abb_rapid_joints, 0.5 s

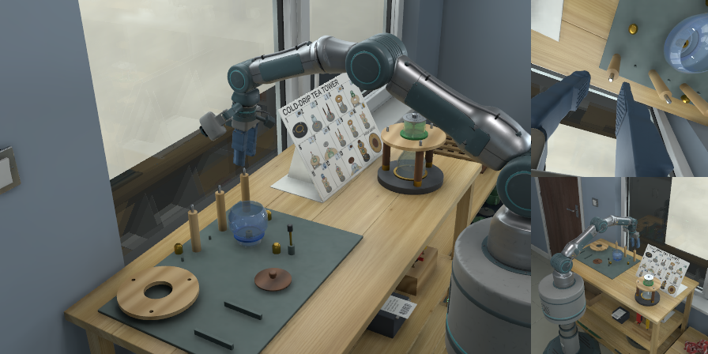R joints 2 57 53 1 61 -10, 799 -22 177, 15 1 -99, -14 99 -1, 42. Torso joints 205. Base. Camera -190 1222 946, 52 -72 -46, -82 -57 -4
MoveAbsJ [2.0,57.2,53.0,1.3,61.0,-10.3], vmax, fine, tool0;
g_MoveTo 42.2;
Set_torso [205.1];
Set_base [0.0,0.0,0.0];

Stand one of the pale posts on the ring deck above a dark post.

MoveAbsJ [2.2,62.0,53.8,1.4,55.6,-10.7], vmax, fine, tool0;
